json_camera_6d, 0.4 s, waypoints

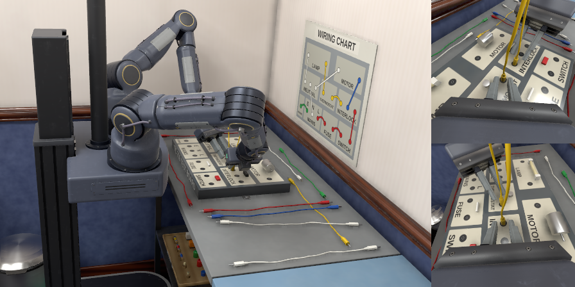R 65 72 1685, -23 34 91, 96 -5 26, 24. L 31 37 1768, 51 83 -23, -70 25 -67, 19. Base. Camera 750, 6 -93 -37
{"right": {"position": [0.065, 0.072, 1.685], "rotation": [-0.137, -0.940, 0.313, 0.964, -0.054, 0.261], "gripper": 0.024}, "left": {"position": [0.031, 0.037, 1.768], "rotation": [0.497, -0.498, -0.710, -0.703, 0.248, -0.667], "gripper": 0.019}, "base": [0.000, 0.000, 0.000]}

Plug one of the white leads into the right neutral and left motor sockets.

{"right": {"position": [0.089, 0.048, 1.623], "rotation": [-0.159, -0.926, 0.343, 0.960, -0.065, 0.271], "gripper": 0.024}, "left": {"position": [0.004, -0.023, 1.791], "rotation": [0.523, -0.443, -0.728, -0.712, 0.242, -0.659], "gripper": 0.019}, "base": [0.000, 0.000, 0.000]}
